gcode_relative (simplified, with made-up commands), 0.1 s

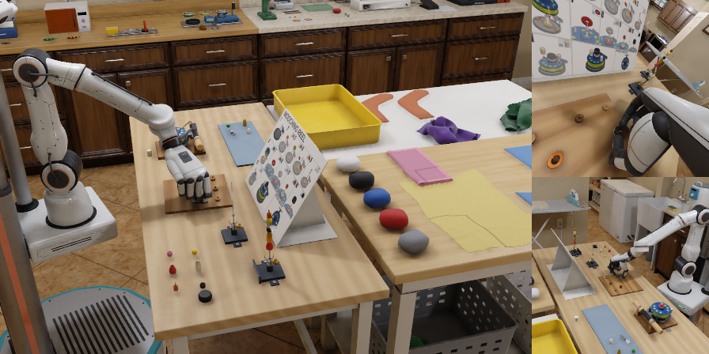R 411 -282 15, 0 0 -100, 17 -99 0, 9, tips 24 43 154, 25 86 157, 9 61 96, -14 57 85, -30 57 77. Base. Camera -246 -1810 999, 46 75 -48, 85 -53 -2

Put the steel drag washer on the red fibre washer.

G91 G1 X0.1 Y-0.1 Z4.9 A0.0 B0.0 C0.0 S0.0
M100 (middle) 0.0 0.7 -1.1
M100 (ring) -0.9 0.5 -1.1
